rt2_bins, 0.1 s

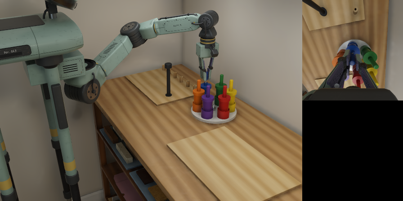R 752 -115 157, 0 0 -100, 98 -18 0, 13. Base. Camera -53 -1269 747, 37 81 -45, 90 -43 -3

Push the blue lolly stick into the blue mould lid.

0 128 128 124 128 128 128 235 128 128 128
